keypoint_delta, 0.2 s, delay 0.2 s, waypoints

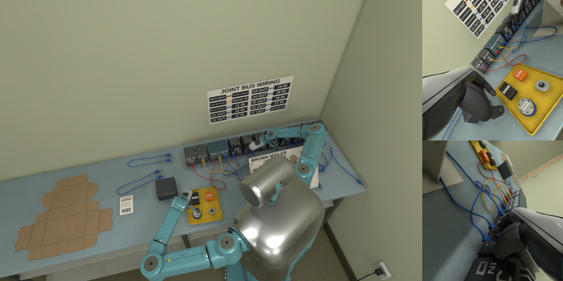R 210 1441 1066, -8 96 25, -97 -2 -24, 2, tips 17 35 123, 16 59 125, 6 45 63. L -184 1320 639, 0 100 0, -7 0 -100, 15, tips 15 -26 124, 15 -68 125, 6 -43 74. Base. Camera 1492, -4 78 63, 100 5 0

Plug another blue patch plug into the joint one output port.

R500500511496500501504500503t503538479i509461476m500500500 L500500502500499496502499505t500501500i500501500m500500499 B500500500
